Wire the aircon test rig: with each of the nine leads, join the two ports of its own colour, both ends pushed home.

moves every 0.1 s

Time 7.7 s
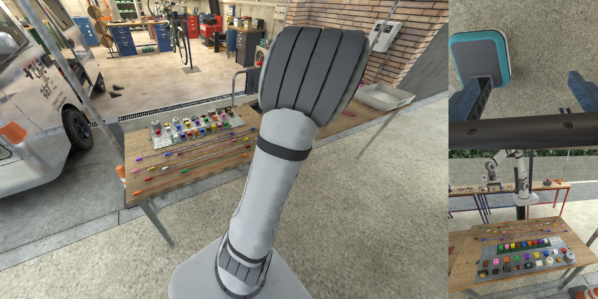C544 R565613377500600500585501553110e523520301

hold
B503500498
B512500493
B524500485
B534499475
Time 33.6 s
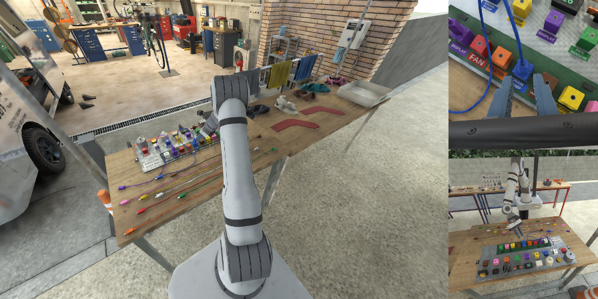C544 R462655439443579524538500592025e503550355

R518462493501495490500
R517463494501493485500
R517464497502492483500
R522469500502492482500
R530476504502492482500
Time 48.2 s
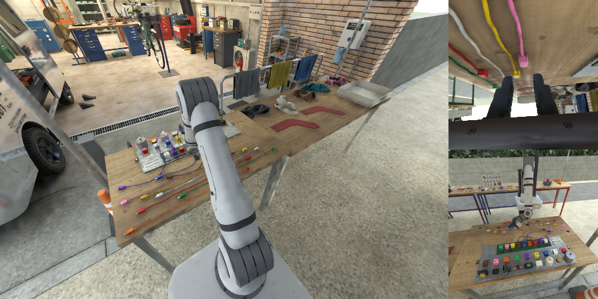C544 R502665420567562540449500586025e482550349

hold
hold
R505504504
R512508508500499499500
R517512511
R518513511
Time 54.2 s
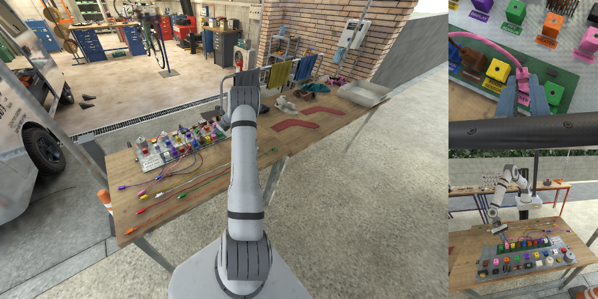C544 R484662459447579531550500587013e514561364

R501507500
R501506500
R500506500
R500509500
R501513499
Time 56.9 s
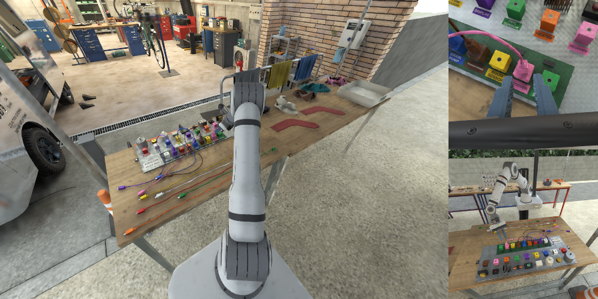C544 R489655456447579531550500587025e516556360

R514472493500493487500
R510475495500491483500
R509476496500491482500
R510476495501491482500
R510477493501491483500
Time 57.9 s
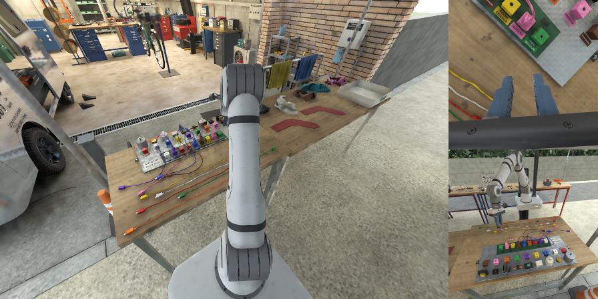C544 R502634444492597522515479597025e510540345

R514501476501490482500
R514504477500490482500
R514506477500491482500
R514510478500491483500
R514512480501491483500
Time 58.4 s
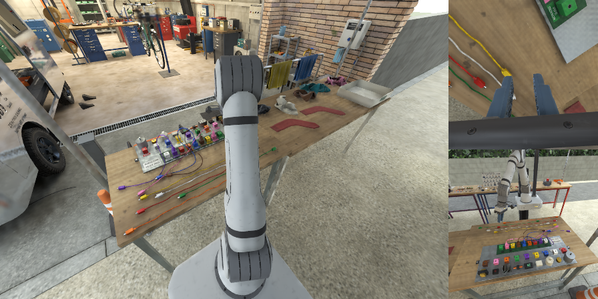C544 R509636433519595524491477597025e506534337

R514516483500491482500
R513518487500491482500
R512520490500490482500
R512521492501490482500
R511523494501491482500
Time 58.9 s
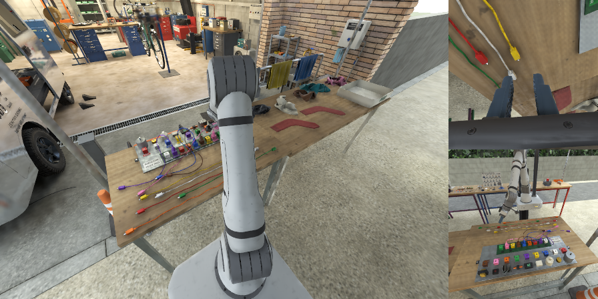C544 R516646426543585530469483594025e502535338

R510524497500491482500
R510523499500491482500
R509523500500490483500
R508522501501490483500
R508522502501491483500
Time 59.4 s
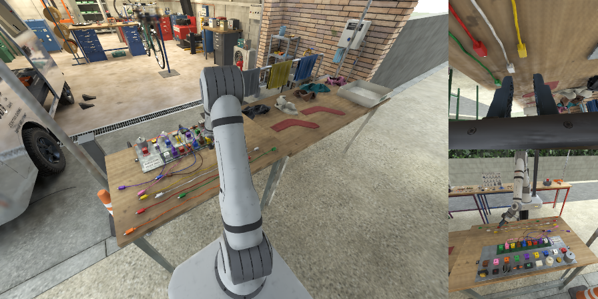C544 R521658426561569539451495587025e497543347

R506520502501494488500
R504517502500497494500
R503510501
hold
hold
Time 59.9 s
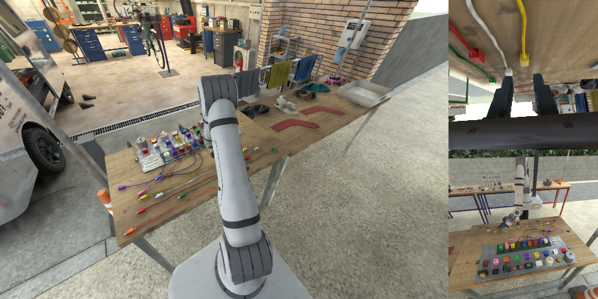C544 R523665427566561543445501584025e495549353

hold
R505504504500501500500
R511508508
R516513511500502501500
R516513512
R515514510
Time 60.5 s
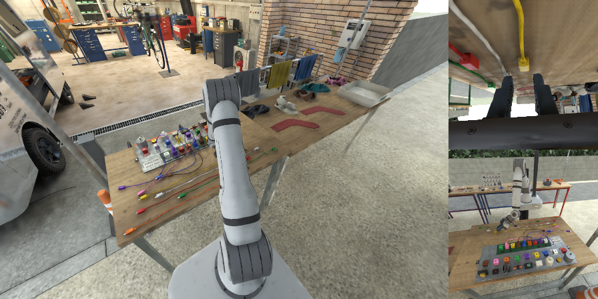C544 R527668430567562541447500585025e498553357

R511512509501501500500
R508511505
R505507504
R502504501
hold
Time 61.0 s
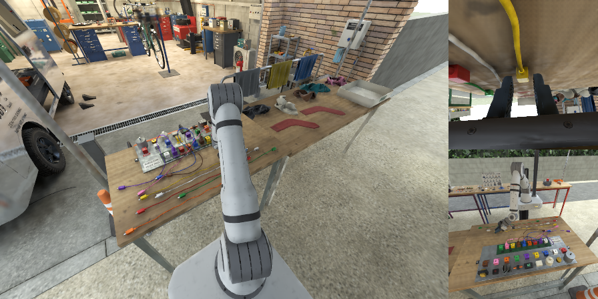C544 R532674433567562541448500586025e500558361

hold
R500500500500500500476
hold
hold
R500499500
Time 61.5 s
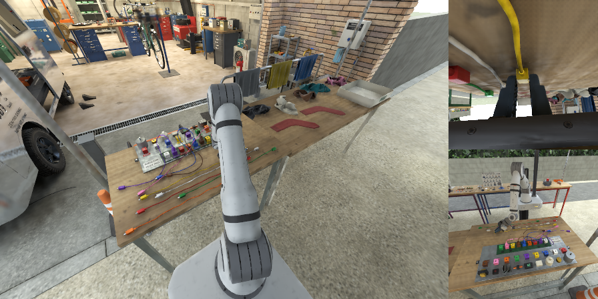C544 R532674433567562541448500586014e500558361

hold
hold
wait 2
R500490500
R499480500500501501500
R498470500500504507500
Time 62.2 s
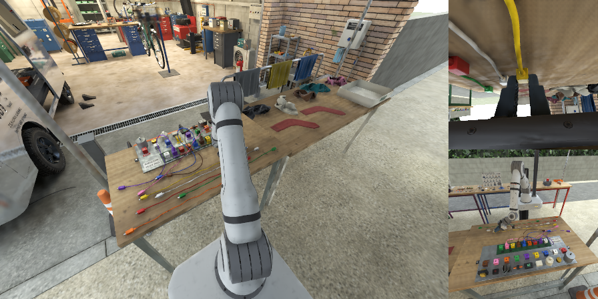C544 R532670433567562541449500586013e500555359

R496466500500507514500
R494463501499509518500
R492464501499509518500
R489465503500509518500
R486466504500510518500
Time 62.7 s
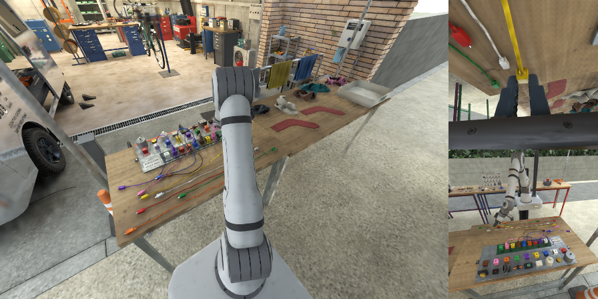C544 R528653433552579532463487592013e505542347

R483466505500510518500
R479468507500510519500
R475470509500509519500
R472474510499509519500
R468479511499510518500
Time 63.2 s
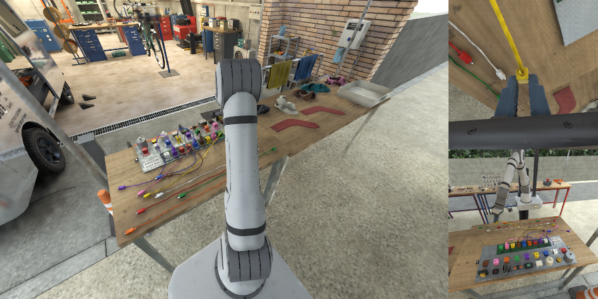C544 R517637437529592525484479596013e507537341

R465484512499510518500
R463488514500509519500
R462491515500509519500
R461495514500510519500
R460498515499510519500
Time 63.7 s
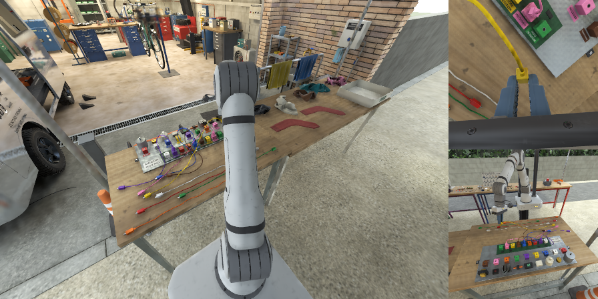C544 R498631444501598522508478597013e505540345

R460501515500509518500
R462506515500509518500
R464513514500509519500
R468519513500510519500
R475526510500510519500
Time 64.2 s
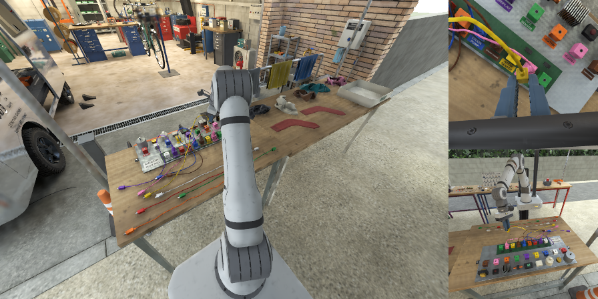C544 R479635452474594523530485594013e504546351

R480531507500510518500
R487536505499509518500
R492536504499509518500
R496535502500508516500
R498531501500506512500
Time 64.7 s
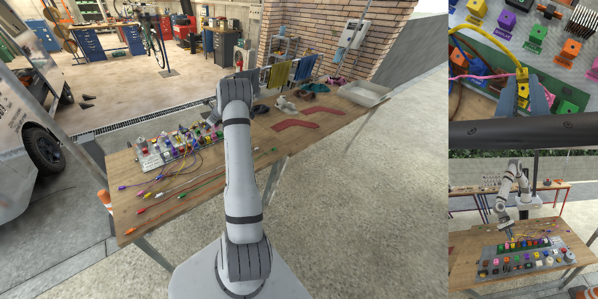C544 R472652455450582529547498588013e506554359

R499526500500503506500
R499519500500501502500
R499510499
R500503499
hold
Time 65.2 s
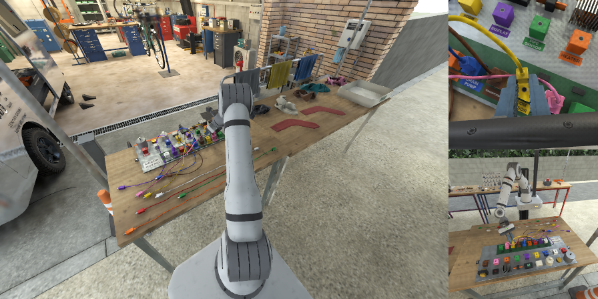C544 R471661455447579531550500587013e507558362

hold
R504503498
R507505495
R508504495
R505502496
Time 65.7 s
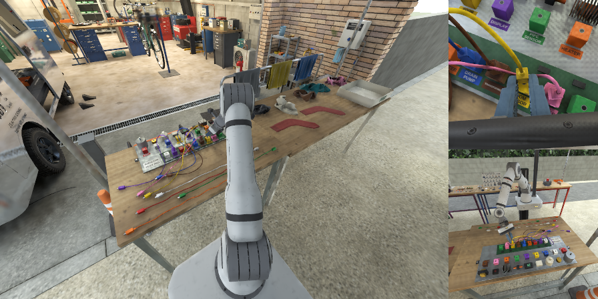C544 R474662453447579531550500587013e508558362

R503502498
R501503500
R500505500
R500506500
R500509500
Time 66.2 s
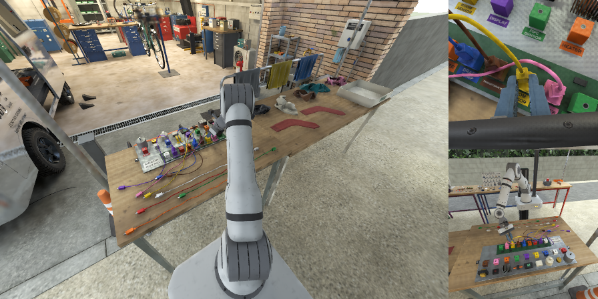C544 R474664453447579531550500587013e509559362

R500513500
R500516500
R500519500
R500516499
hold
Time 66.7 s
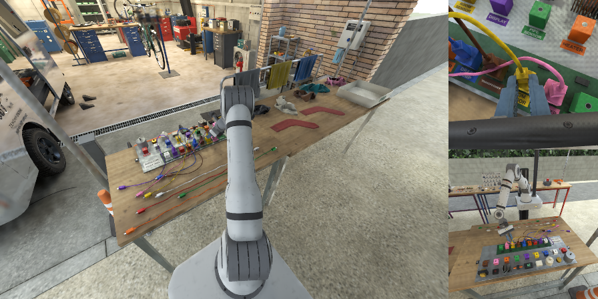C543 R474666454445577532550500587013e509561364

hold
R500515499
R500511499
R500506499
R500502500
R500499500
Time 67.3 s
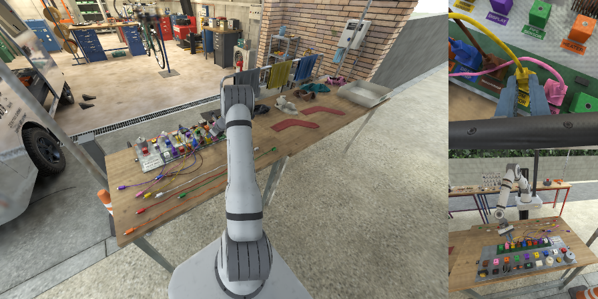C544 R474665453446578531550500587013e509560363

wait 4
R500498499
hold
hold
R500499500
hold
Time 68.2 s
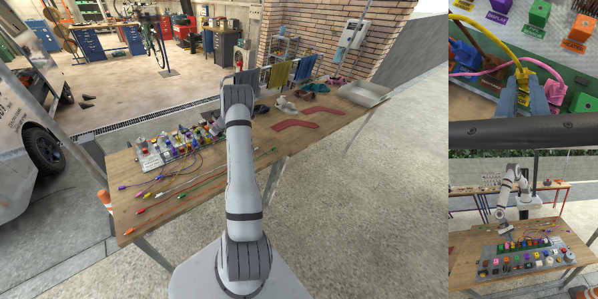C544 R474665453447579531550500587013e508560363

hold
hold
R500500500
hold
hold
hold
R500500500500500500511
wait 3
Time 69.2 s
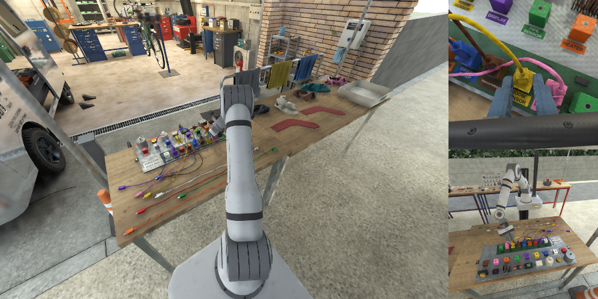C544 R474666453447579530550500587024e508560363

R501498499
R506490496
R511480493
R516470491
R517465490500499499500
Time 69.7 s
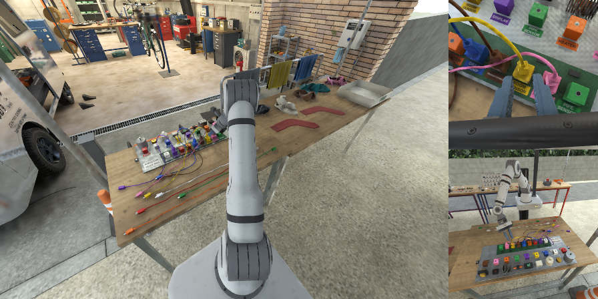C544 R479657450447579531550500587024e511555359

R517465491500497493500
R515468492500494487500
R511470494500491483500
R511472495500491482500
R515474494500491482500
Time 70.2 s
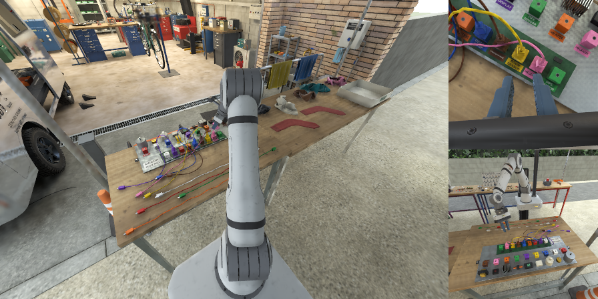C544 R486641447465590525538489592024e510545350

R519477491500491483500
R524482489500491483500
R527487487500491482500
R530493486500491482500
R531497485500491482500
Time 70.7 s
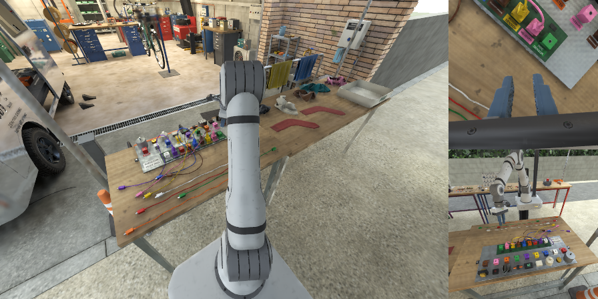C544 R499634440490597522518480596024e509539343

R532500484500491482500
R531501485500491482500
R531504485500491482500
R531506486500491482500
R530508487500491482500
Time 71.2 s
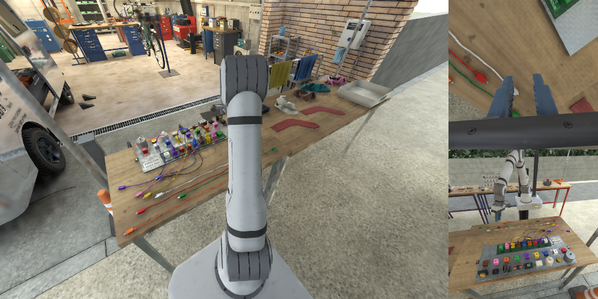C544 R515636433517596522496478598024e509535338

R529510488500491482500
R528513489500491482500
R527516490500491482500
R525519492500491482500
R523521494500491482500
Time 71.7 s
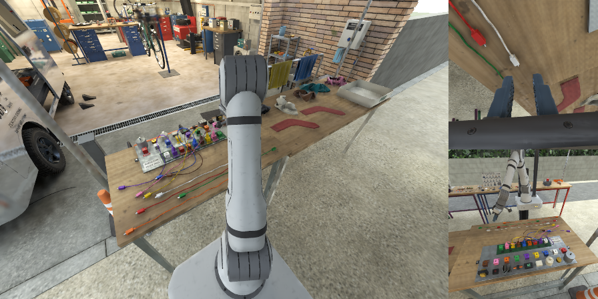C544 R528642428540588526476482596024e509535338

R521523496500491482500
R519525497500491482500
R516526499500491482500
R514526501500491482500
R513526502500491483500
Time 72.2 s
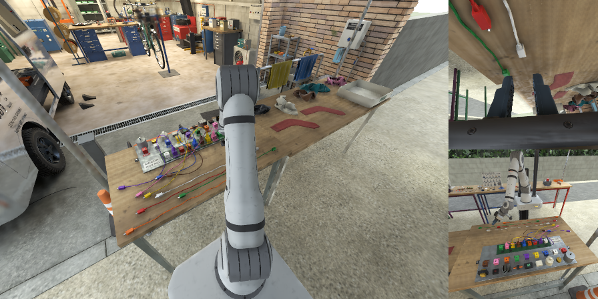C544 R538656427562570535456495590024e507542347

R511525502501491485500
R507521502501494490500
R504516502500497495500
R502509501
hold
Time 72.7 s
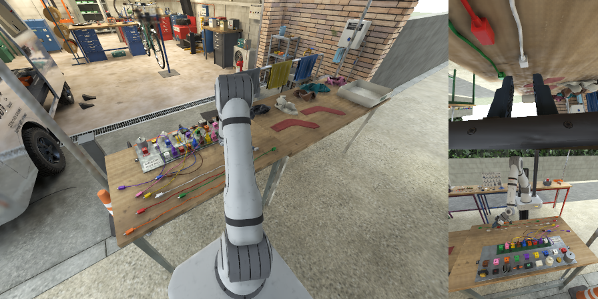C544 R541665428568562540449500586024e505550354

hold
R501500501
R506504504
R512508508
R517511510
R518513511
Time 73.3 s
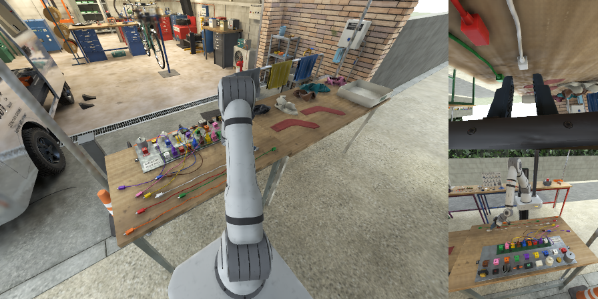C544 R545667431568562540449500586024e508552357

R516513510
R513512509
R509510506
R505507503
R502504501
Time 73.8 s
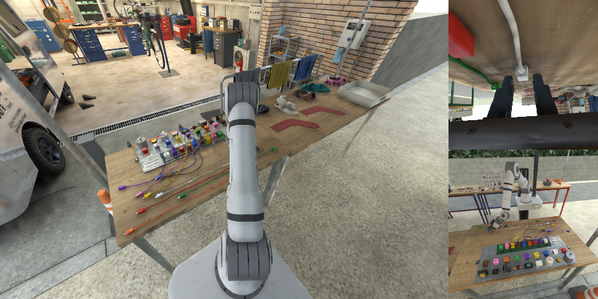C544 R551673435568562540449500586024e512558361

hold
hold
R500500500500500500476
hold
hold
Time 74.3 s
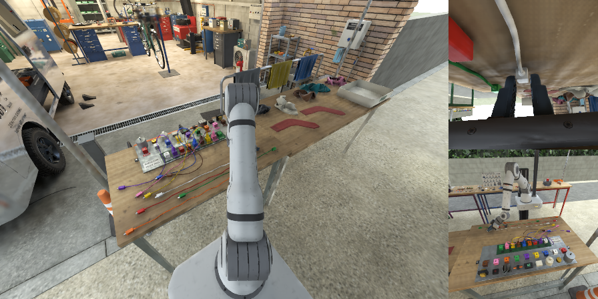C544 R551674435568562540449500586014e512558362

hold
hold
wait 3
R500489500
R499478499500500501500
R496467499500502505500
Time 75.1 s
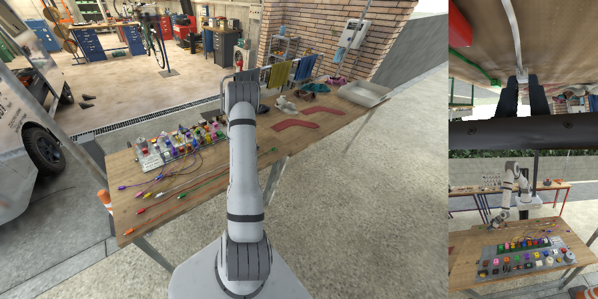C544 R551670435568562540449500586013e512555359

R493461498499504509500
R487453498498505513500
R480450496498506515500
R470451495498506516500
R462456495498506516500
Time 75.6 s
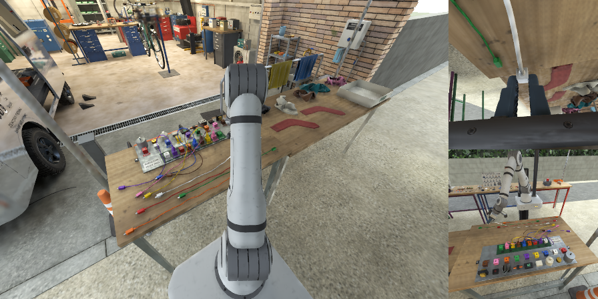C544 R543647433555577533458492590013e511540344

R455463494497506516500
R449470492497506516500
R444479492497506516500
R440486491497507516500
R439492491497507517500
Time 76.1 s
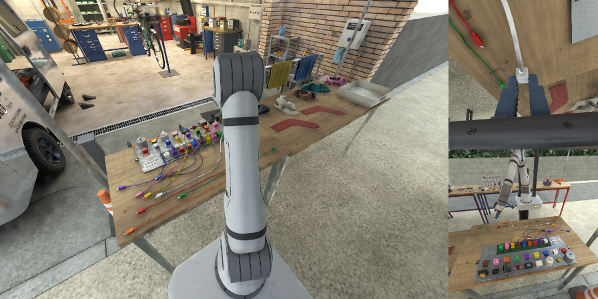C544 R516633430535590525471485595013e505533335

R438496491497507517500
R438498492497506517500
R437499492497506516500
R437499491497506516500
R438499491497507516500
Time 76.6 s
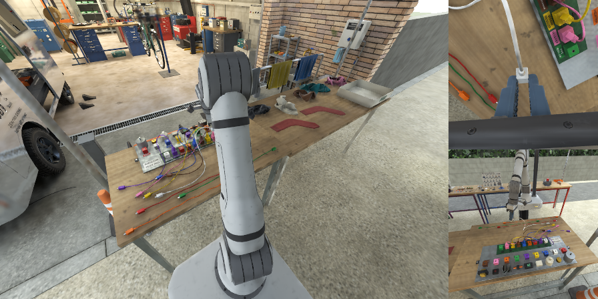C544 R484631426510598518485483598013e499533333

R438499491497507517500
R437499492497507517500
R437499492498506517500
R437498492498506516500
R438498492497507516500
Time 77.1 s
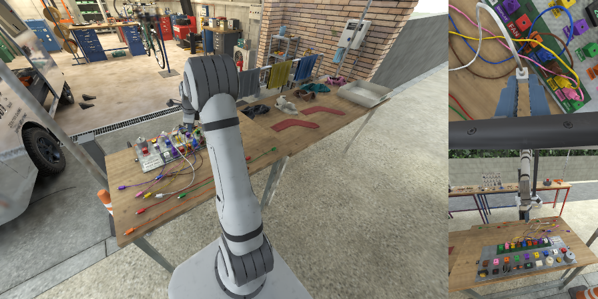C544 R452630422484597515501485599013e492534333

R438500492497507517500
R438506493497506517500
R441514493497506516500
R449528495497507516500
R460540496497507516500
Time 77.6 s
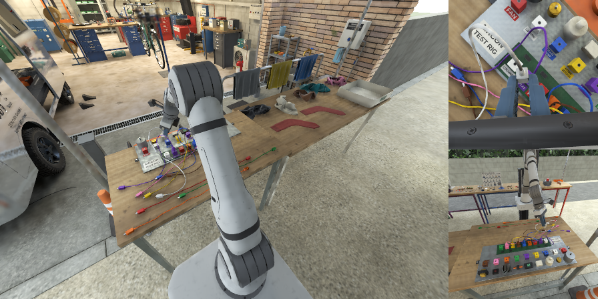C544 R424632419461591514513491599013e484538336

R475548498498506515500
R486548500498505513500
R495543500498504510500
R499537500498503507500
R500528500499502504500
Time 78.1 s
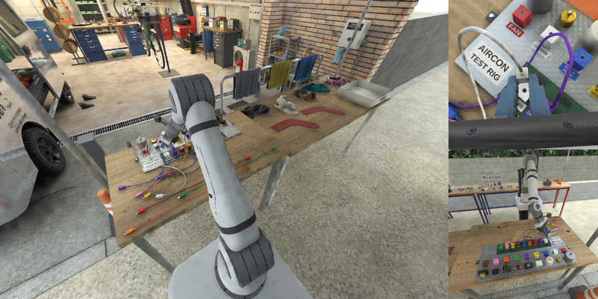C544 R414655418441580515523499597013e480548346

R501520500
R501510500
hold
hold
hold
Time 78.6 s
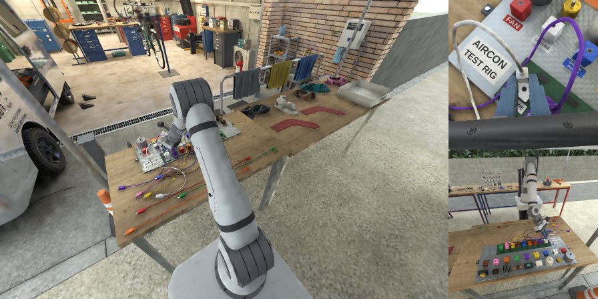C544 R414661419441579515524499597013e479550348

R504502498
R509505497
R512504496
R512502497
R509501497
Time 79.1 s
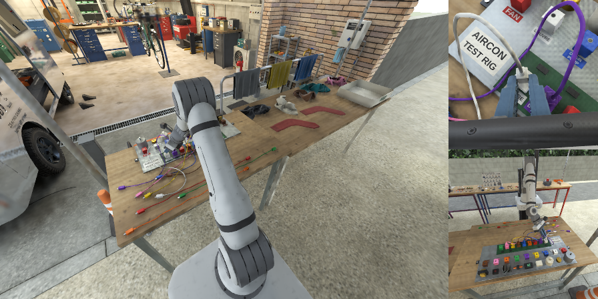C544 R418662417440579515524499597013e481550348

R507501498
R503500499
R499499500
R495499501
R493500501
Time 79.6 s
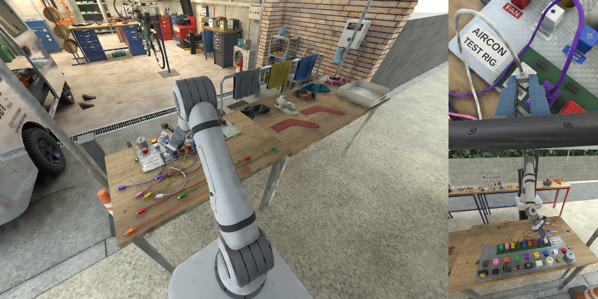C544 R419662417440579515524500597013e481549348

R494500501
hold
R499501501
R499503500
R500505500
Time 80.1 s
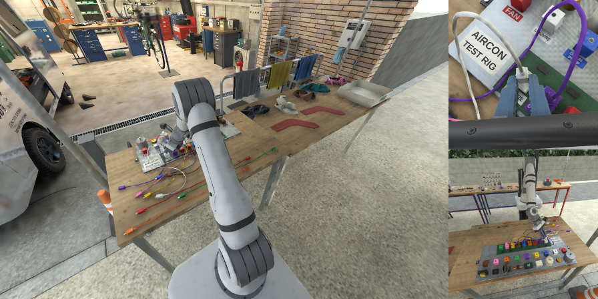C544 R417663418441579515524500597013e480550349

R500505500
R501508499
R501513499
R501516499
R501519499
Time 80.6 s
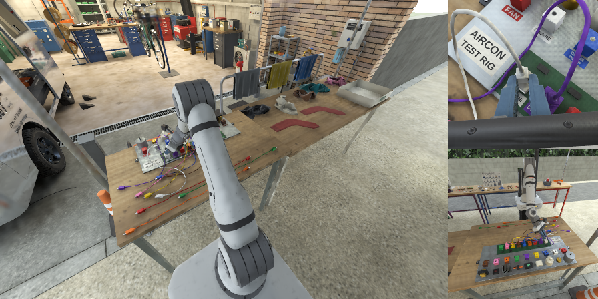C544 R416665418439577516524499597013e479552351

R500519499
hold
hold
R500514499
R500510499
R500505499
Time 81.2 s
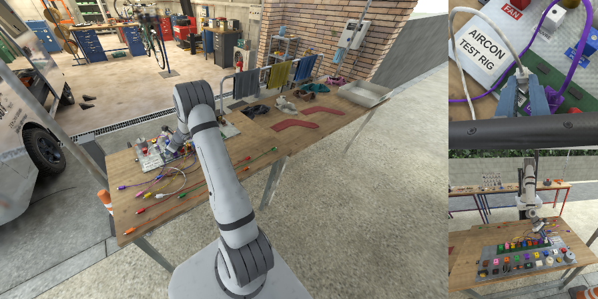C544 R416666418438577516524499597013e479552351

R500502499
R500499499
hold
hold
R501499499500500500512
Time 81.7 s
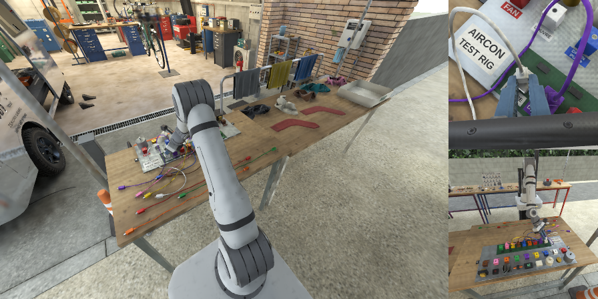C544 R417665418440579515525500597013e479552350

hold
hold
R500499500
R501498500
R506491498
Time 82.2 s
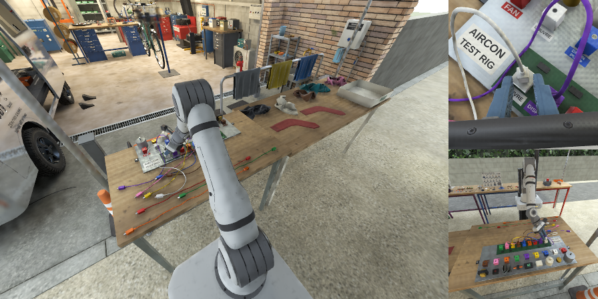C544 R417665418440579515524500597025e480551349

R512482496
R517471495
R520463495500499498500
R520458496501497492500
R520457495502494486500
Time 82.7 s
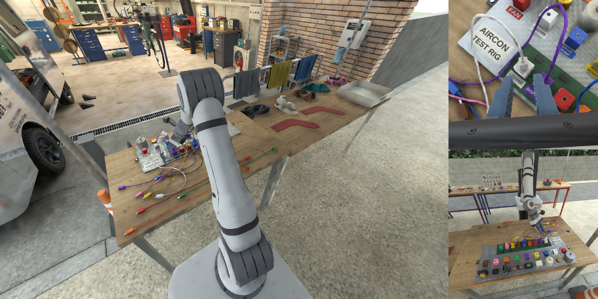C544 R425650415443581515523498597025e486541341

R523459496503493482500
R530464496503493481500
R539474496503493481500
R546484494503492480500
R550492494503492480500
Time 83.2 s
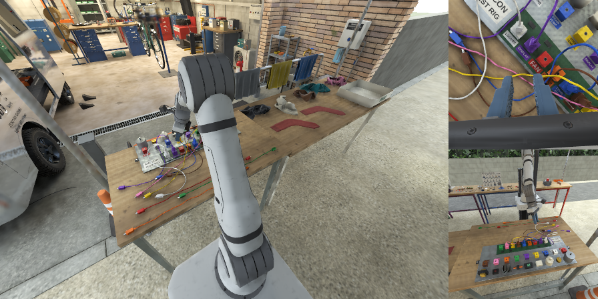C544 R442635413470595514508488599025e491532330

R552497494503492480500
R553500495503493481500
R553502495503493480500
R553504495503492480500
R553505494502492480500
